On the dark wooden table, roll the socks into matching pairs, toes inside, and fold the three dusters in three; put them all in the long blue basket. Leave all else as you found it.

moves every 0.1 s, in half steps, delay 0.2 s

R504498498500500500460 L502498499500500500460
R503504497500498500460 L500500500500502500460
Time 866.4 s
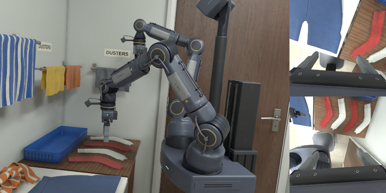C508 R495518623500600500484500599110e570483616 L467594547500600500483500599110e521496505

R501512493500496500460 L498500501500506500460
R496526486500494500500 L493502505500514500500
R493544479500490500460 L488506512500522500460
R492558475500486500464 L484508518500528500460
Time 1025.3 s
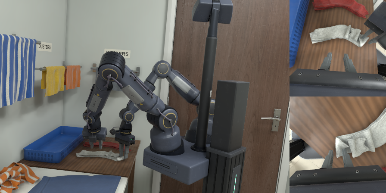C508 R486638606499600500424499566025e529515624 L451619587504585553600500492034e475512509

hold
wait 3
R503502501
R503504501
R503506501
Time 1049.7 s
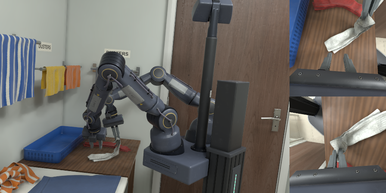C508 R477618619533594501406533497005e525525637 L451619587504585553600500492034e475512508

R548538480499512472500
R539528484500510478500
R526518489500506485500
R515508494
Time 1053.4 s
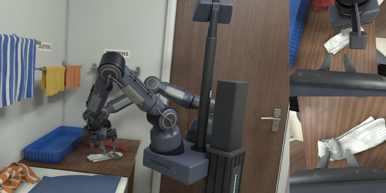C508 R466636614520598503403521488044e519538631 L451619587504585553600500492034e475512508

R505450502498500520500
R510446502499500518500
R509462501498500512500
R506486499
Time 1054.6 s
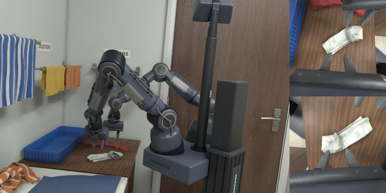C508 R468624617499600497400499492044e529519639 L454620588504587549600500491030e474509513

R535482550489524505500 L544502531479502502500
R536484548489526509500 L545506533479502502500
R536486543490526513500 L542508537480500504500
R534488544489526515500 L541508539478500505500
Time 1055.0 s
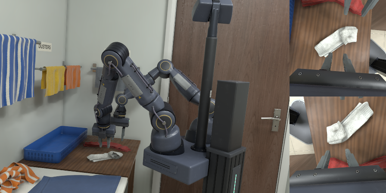C508 R475620627497599490400498510044e537513650 L462620594503593537600500491030e475501529

R534488544490526517500 L542510543478500505500
R533490542490526517500 L541510541478500505500
R528490536493522514500 L541514539479500507500
R524492531494518511500 L540520537479500507500
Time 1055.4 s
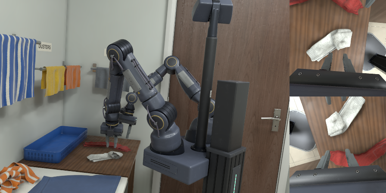C508 R483617637482597484406488531044e551506660 L471622602500598521600502491030e479496555

R514494518497512508500 L537528536479498507500
R508496508497506503500 L533532532481498506500
R503498501 L523526523485500506500
L516518513491500504500
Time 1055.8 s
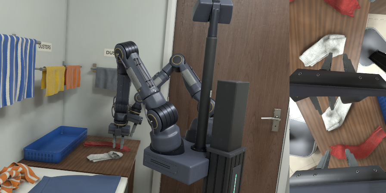C508 R487616643473595483411482542044e556504663 L479627610495600506599505491030e485498576

L509508507
hold
hold
hold
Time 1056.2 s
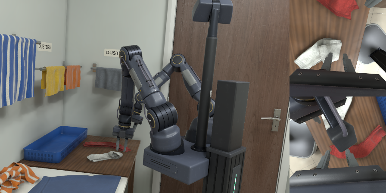C508 R487616643473595482411483542044e556504663 L481631612493600500599507491030e487499583

hold
hold
L501500497
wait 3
L502504499501502502503
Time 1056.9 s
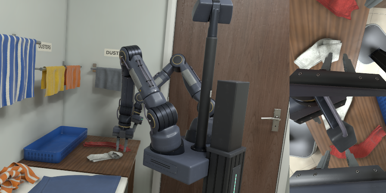C508 R487616643473595482411483542044e556504663 L481631612493600501599507491030e487500583

L502510499500504504500
L503516501501506506500
L503522503501506508500
L503524503501506508500
L503524503501508508500
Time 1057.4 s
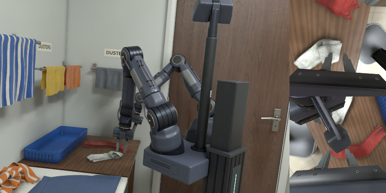C508 R487616643473595482411483542044e556504663 L481633613490600501599510488033e491501588

L501518502501506506500
L500514500500504504500
hold
L502502499501502502500
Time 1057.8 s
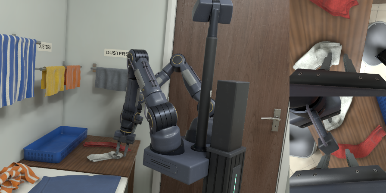C508 R487616643473595482411483542044e556504663 L481638613485599502598515484033e497504597

hold
hold
hold
hold
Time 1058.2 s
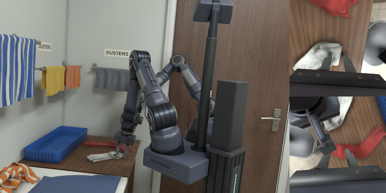C508 R487616643473595482411483542044e556504663 L481638613484599502597516483033e499504598

hold
L500502500
hold
hold
L502502499
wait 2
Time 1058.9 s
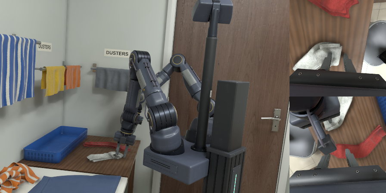C508 R487616643473595482411483542044e556504663 L481639613484599502597516483033e499504598

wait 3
L502502499
hold
L500502500
L499502498
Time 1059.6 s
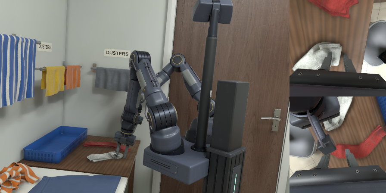C508 R487616643473595482411483542044e556504663 L481639613484599502597516483033e499504599

hold
L502504499
hold
hold
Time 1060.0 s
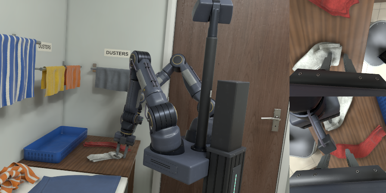C508 R487616643473595482411483542044e556504663 L481639613484599502597516483033e499505599

hold
L499502498502500499467
L497502499
L496502500
L492502501
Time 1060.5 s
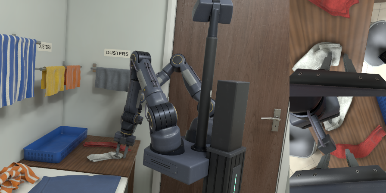C508 R487616643473595482411483542044e556504663 L481639613484599503597516483033e499505600

L487502501
L489502500
L491502499
hold
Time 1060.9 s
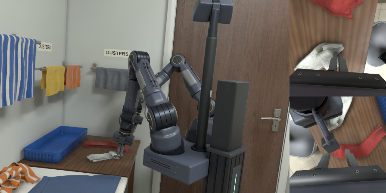C508 R487616643473595482411483542044e556504663 L479639614484599503597516483004e498505598

hold
L499504498
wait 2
L501498497
L499496498498498494500
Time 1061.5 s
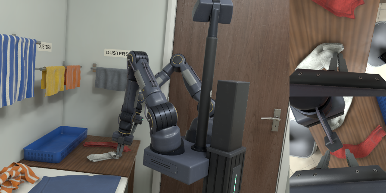C508 R487616643473595482411483542044e556504663 L478639614484599503597516483004e496505597

L497492497497496488500
L491482495497492482500
L491472495498490475500
L490468496499486472500
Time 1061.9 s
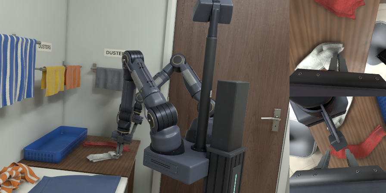C508 R487616643473595482411483542044e556504663 L478637614491600501598509485004e485504588

L490470496498484470500
L490474496499482472500
L488476497499480472500
L485480496501480471500
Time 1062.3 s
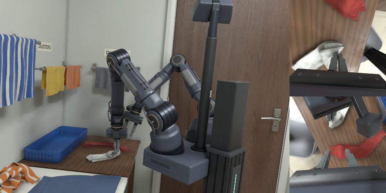C508 R486616643473595482411483542044e556504663 L475631613511599500599489496004e472507571

L482482493502480473500
L477486492503478472500
L478486494502478475500
L482490494502482480500
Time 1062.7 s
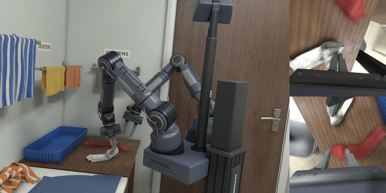C508 R486616643473595482411483542044e556504663 L472628612527596502596472508004e466510563

L490492496503486486500
L497496497501492491500
hold
L503498501500500500500
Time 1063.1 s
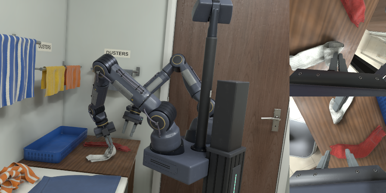C508 R486616643473595482411483542044e556504663 L468626611540591508589459519004e461514556

hold
L502498499500500500500
L502498499502498495500
L502496499503496488500
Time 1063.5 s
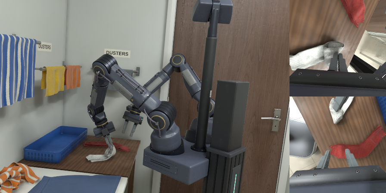C508 R486616643473595482411483542044e556504663 L468626611540591508589459519004e461514556

L502492499505496481500
L500490500507494475500
L502490499507492471500
L501490497509492470500
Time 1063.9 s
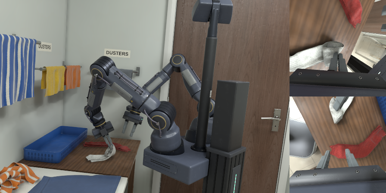C508 R486616643473595482411483542044e556504663 L468625611551585512583448520004e458518553

L497494497509490475500
L490500496507488482500
L485506491503484488500
L483508490503482492500
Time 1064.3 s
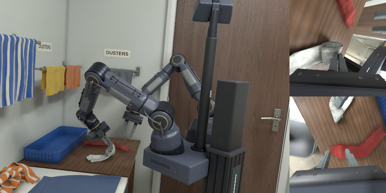C508 R486616643473595482411483542044e556504663 L466624611564574521571433522004e454525549

L480510489500482496500
L477512488500484500500
L480514489499486503500
L479514487497486503500
